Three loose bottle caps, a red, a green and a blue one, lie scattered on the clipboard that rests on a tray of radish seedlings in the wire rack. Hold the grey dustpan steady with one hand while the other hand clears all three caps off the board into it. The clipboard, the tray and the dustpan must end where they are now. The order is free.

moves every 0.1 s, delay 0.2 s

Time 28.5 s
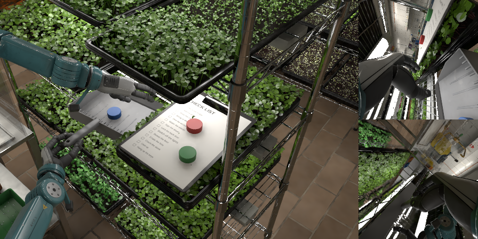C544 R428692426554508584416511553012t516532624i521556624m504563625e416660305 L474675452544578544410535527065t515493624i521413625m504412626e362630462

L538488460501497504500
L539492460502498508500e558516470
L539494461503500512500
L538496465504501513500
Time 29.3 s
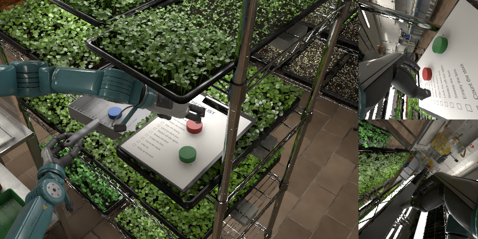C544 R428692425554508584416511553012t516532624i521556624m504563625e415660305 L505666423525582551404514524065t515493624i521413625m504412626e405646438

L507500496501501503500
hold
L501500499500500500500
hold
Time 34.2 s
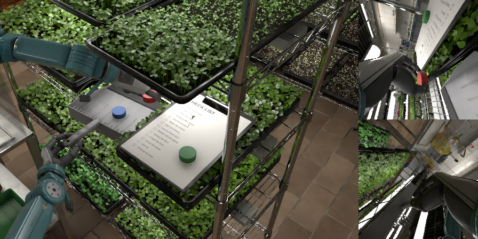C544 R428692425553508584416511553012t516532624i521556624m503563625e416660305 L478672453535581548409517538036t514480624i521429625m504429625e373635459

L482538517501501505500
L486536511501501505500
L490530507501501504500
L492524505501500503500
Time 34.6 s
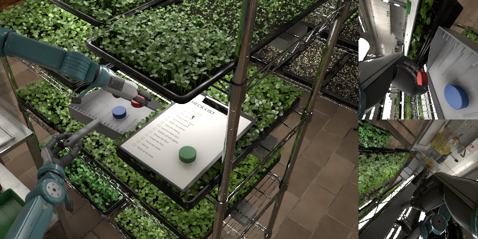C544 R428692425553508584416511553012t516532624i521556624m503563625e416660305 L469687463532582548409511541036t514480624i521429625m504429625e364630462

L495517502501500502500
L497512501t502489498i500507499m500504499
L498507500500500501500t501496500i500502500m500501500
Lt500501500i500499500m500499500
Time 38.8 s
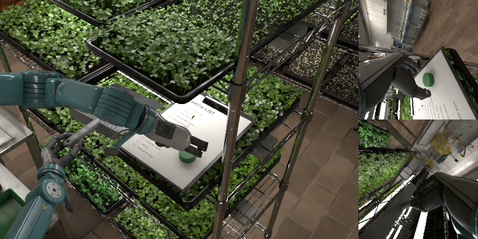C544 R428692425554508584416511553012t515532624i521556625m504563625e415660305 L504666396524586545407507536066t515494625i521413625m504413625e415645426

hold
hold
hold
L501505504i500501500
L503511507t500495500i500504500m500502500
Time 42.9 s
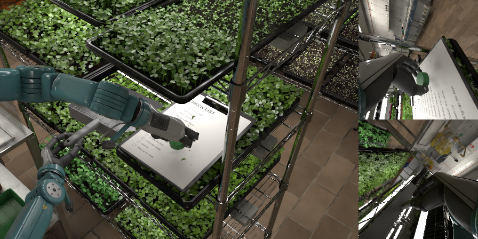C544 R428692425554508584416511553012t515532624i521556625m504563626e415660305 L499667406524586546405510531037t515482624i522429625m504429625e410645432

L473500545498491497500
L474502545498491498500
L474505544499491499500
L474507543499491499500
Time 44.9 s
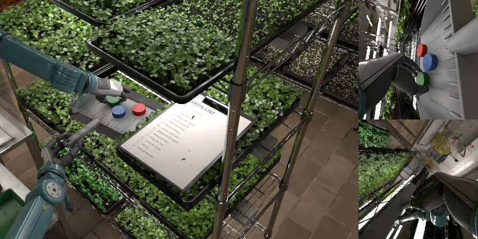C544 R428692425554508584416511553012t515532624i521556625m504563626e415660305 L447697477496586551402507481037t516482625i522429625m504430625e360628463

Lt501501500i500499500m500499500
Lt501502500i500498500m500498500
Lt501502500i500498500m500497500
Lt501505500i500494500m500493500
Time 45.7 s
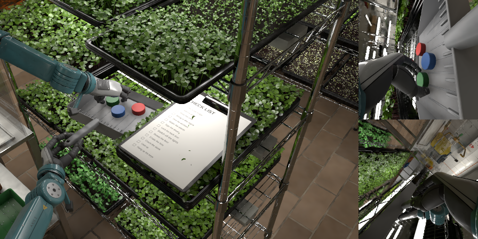C544 R428692425553508584416511553012t515532624i521556625m504563626e415660305 L447697477495586551402506481054t515489625i522420625m504420625e360628463

hold
Lt501501500
Lt501500500
Lt501499500
Lt501498500
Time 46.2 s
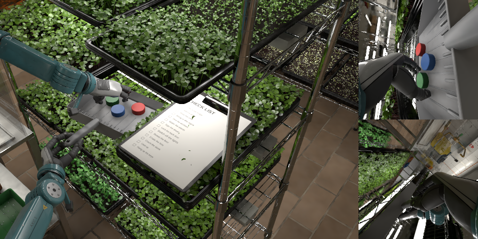C544 R428692425553508584416511553012t515532624i521556625m504563626e415660305 L447697477495586551402506481061t515494624i522418625m504417625e360628463

Rt501513496i499497499 Lt501497500
L501499499t501497501
L503496495499503501500
L505493490498506502500
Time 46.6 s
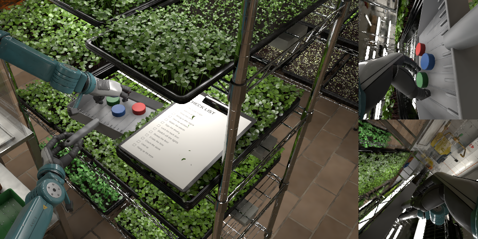C544 R428692425553508584416511553012t515532624i521556624m504563626e415660305 L447697477495586551402506481060t515492624i522418625m504417625e360628463

L506489485498509502500t500498500
L506487481498511503500i499503500m500503500
L505484477497513504500t500496500
L502482473496515504500t500498500i500501500m500501500
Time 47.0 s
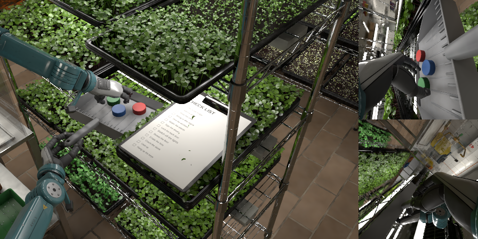C544 R428692426553508584416511553012t515532624i521556624m504563626e415660305 L449694472498587550400503491057t516490625i522418625m504417625e360627463

L497482470496516504500t500493500i500504500m500502500
L493482468495516504500t499500500i500501500m500501500
L489482467495516504500t500494499i500505499m500503499
L484484466495516504500t500501500i500499500m500501500
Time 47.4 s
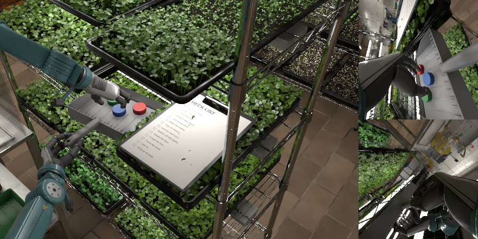C544 R428692425553508584416511553012t515532624i521556624m504563626e415660305 L449686460503589545401497513050t516485625i521421625m504420625e358621464

L478486465495517503500t500501500
L475489465495516503500m500499500
L475493469495514502500
L477497474495512501500
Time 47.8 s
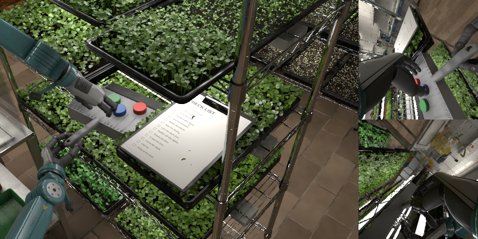C544 R428692425553508584416511553012t515532624i521556624m504563626e415660305 L442680445509592537408494538049t515485625i521421625m504421625e354610464

L483500481496509500500
L490502488497506499500
L495503493498504499500
L497502496499502500500
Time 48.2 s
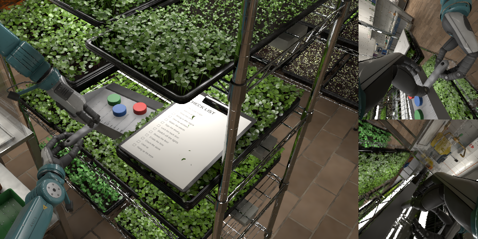C544 R428692425553508584416511553012t515532624i521556624m504563626e415660305 L433678434514594530415496552050t515486625i521421625m504421625e349599462

hold
hold
hold
L501508502t500498500i500501500
L501516503t500494499i500504500m500501500
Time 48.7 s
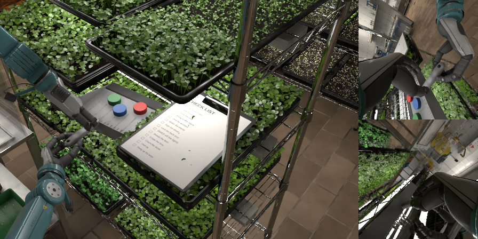C544 R428692425553508584416511553012t515532624i521556624m504563626e415660305 L432679432515595528416497555050t515486625i521421625m504421625e349598461

L502520505t500497500i500502500m500502500
L503520506t500496500i500502500
L502517504t500491499i500506499m500504500
L502512503t500501500i500501500m500502500
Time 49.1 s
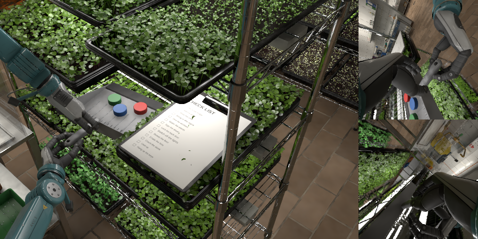C544 R428692425553508584416511553012t515532624i521556624m504563626e415660305 L433685434515595528416497555044t515482624i521424625m504421625e350602462

L501506502i500499500
hold
hold
Rt501510497i500499499m501491496 Lt500497500i500502500m500502500
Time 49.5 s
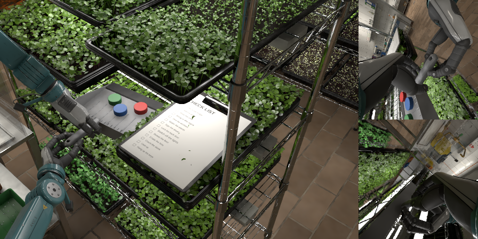C544 R428692425553508584416511553012t515532624i521556624m504563626e415660305 L434690435515595528416497555040t515480624i521426625m504424625e352606463

Rt500504499i500499500m500497499 Lt500495500i500504500m500504500
Rt500499500i500501500m500501500 L500500500i500504500m500504500
Rt500499500i500501500m500501500 Lt500496500i500504500m500504500
Rt500498500i500502500m500502500 Lt500496500i500504500m500504500
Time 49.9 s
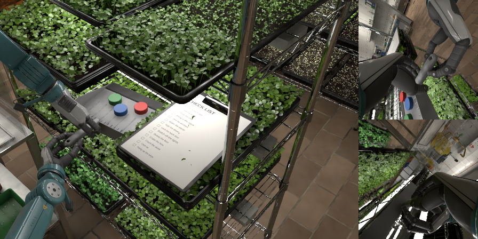C544 R428692425553508584416511553014t515531624i521556625m503563626e415660305 L434690435515595528416497555037t515479624i521427625m504427625e352606463

Rt500498500i500503500m500502500 Li500504500m500504500
Rt500495500i500509501m500505500 Lt500496500i500504500m500504500
Rt500490500i500517501m500511499 Lt500496500i500504500m500504500
Rt500485500i499524500m501514499 Lt500496500i500504500m500504500
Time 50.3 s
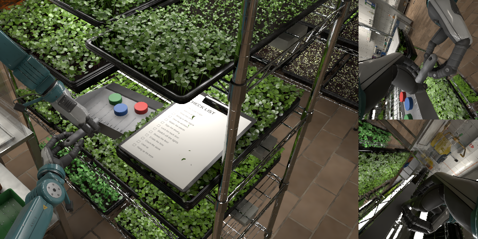C544 R428692425553508584416511553019t515529624i521559624m503566626e415660305 L434690435515595528416497555028t515475624i521432625m504432625e352606463

Rt500489500i499522498 Lt500501500i500504500m500504500
Ri500508500m500504500 Li500504500m500504500
Ri501499501 Li500504500m500504500
Ri501495501m500499500 Li501500500m500505500
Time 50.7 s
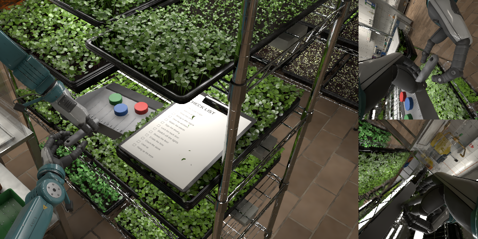C544 R428692425553508584416511553051t515516625i520584624m504580625e415660305 L434690435515595528416497555022t516473624i521436625m504436625e352606463

Li500499500m500505500
Ri500498500 Lt500497500i500502500m500500499
Lt500490498i499506499m500501499
Lt501484496i499510497m500502498
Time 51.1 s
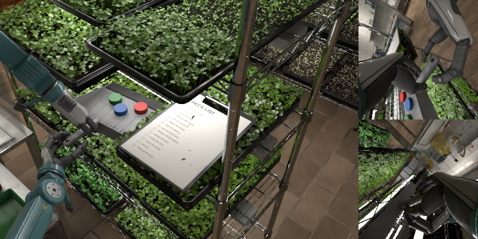C544 R428692425553508584416511553050t515514624i521580625m504580625e415660305 L434690435515595528416497555021t515475625i521437625m504440626e352606463

Lt501484495i499509496m500505498
Rt501497500i500503500m500503500 L501500501t501484496i500510497m500506498
Rt501491500i500509500m500508500 L504500505i500510497
Rt500490500i500510500m500509500 L507499510500501500500
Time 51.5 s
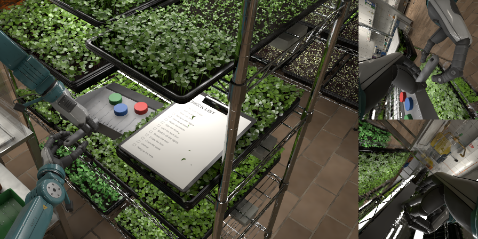C544 R428692425553508584416511553050t515514624i521579625m504580625e415660305 L434690435515595528416497555017t515472624i520440625m504439625e352606463

Ri500507500m500507500 L511500516500503500500
L514500519500504500500
Rt500499500 L517500523500505500500
L519500526500505500500
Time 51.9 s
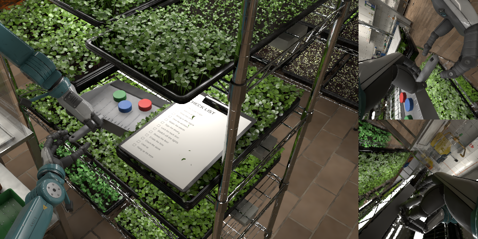C544 R428692425553508584416511553069t515505625i521589626m504589625e415660305 L437690441516595528418497557017t515472624i521440625m504440625e352607463

L519500527500505500500
L519500525501506500500
L517500523501506500500
L514500519500504499500
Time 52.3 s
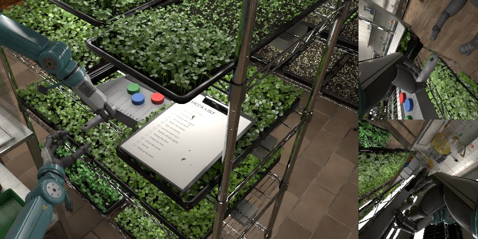C544 R428692425554508584416511553070t515504625i521589626m504589625e415660305 L445690451517595526422497563017t516472624i521440625m504440625e355612464

L510500515500503499500
L507500511501502500500
L505500506
L502500502500501500500
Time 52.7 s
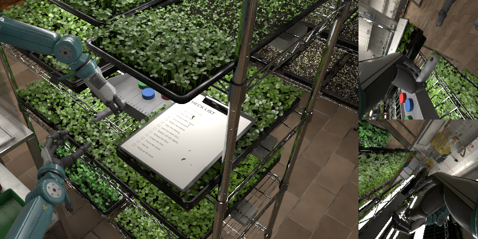C544 R428692425554508584416511553070t515504625i521589626m504589625e415660305 L451690459519595525426497567017t516472624i521440625m504440625e358620464

hold
hold
Lt500488497i499508497m500504498
Lt500496499i500503499m500501499
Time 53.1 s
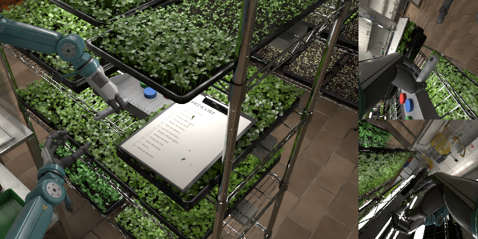C544 R428692425553508584416511553070t515504625i521589626m504589625e415660305 L452690460520595525427497568017t516472624i521440625m504440625e359623463

Lt500501500i500499500m500499500
Lt500501500i500499500m500499500
Lt500502500i500498500m500498500
Lt500502500i500498500m500497500
Lt500505500i500493500m500493500
Lt500510500i500488500m500488500
Li500487500m500487500
Lt500505500
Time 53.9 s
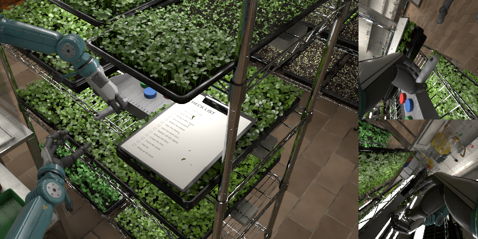C544 R428692425553508584416511553070t515504625i521589626m504589625e415660305 L452690460520595525427497568025t516476624i521436625m504435625e359622463

hold
hold
R500500499t500497500i500503500m500503500 L499499499t500501500i500499500m501499500
R501499494t500491500i500509500m500509500 L496492495t500507500i500493500m501493500
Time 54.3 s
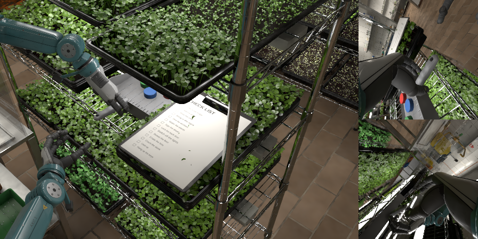C544 R428692425553508584416511553070t515504625i521589626m504589625e415660305 L452690460520595525427497568046t515484624i521423625m504423625e359622463

R502498487t500487499i500512500m500514500 L493485491t500512500i500488500m500488500
R502497481t500487498i500510499m500514500 L488480484t500516500i500484500m500484500
R503497478i500508499 L483478479t500518500i500484500m500483500
R503497476 L478479474t500517499i500483499m500482500e485462497
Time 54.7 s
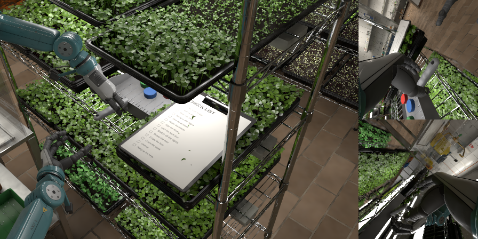C544 R428692423554508584416511553087t515496624i521598626m504598625e417661302 L450687458520595525427497568058t515489625i521417626m504417625e357618464

R504497476 L475482470t500512498e486461494
R503497478 L476487471e488466493
R503498481 L479493475
R502498485 L485496481
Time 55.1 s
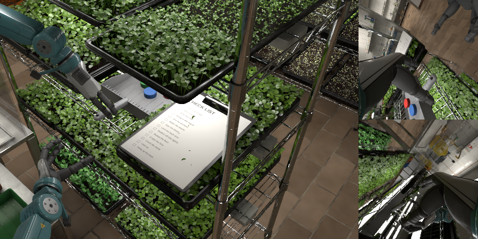C544 R429690413554508584416511553096t515488623i521605624m504606625e421663291 L441678447520595526427497568096t515510624i521396625m504395625e351601462

R501499489 L489499486
R501500494 L494500493
hold
R500500501
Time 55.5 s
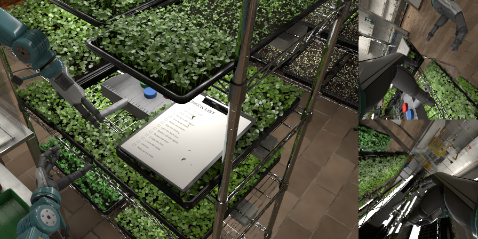C544 R430689406554508584416511553096t515488623i522606624m504606625e423663283 L434676438520595525427497568096t515512623i521395624m504394625e349592460

hold
hold
hold
hold
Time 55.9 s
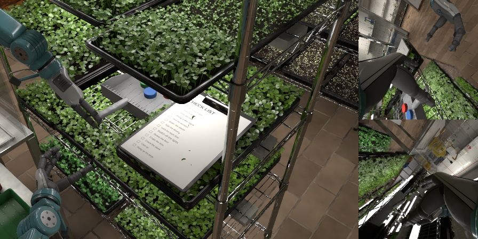C544 R430689405553508584416511553096t515488623i522606624m504606625e424663283 L433676438520595525427497568096t515512623i521395624m504394625e349592460

hold
hold
hold
hold
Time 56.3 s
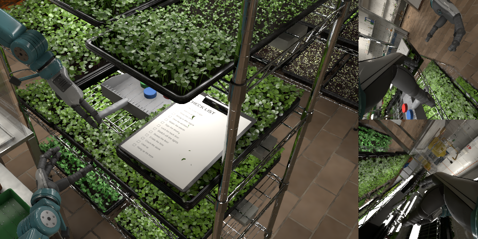C544 R430689405554508584416511553096t515488623i522606624m504606625e424663283 L433676438520595525427497568096t515512623i521395624m504394625e349592460

hold
hold
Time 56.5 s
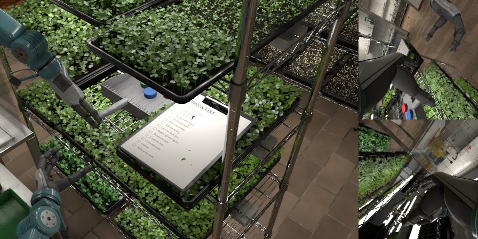C544 R430689405554508584416511553096t515488623i522606624m504606625e424663283 L433676438520595525427497568096t515512623i521395624m504394625e349592460

hold
hold
hold
hold
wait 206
done
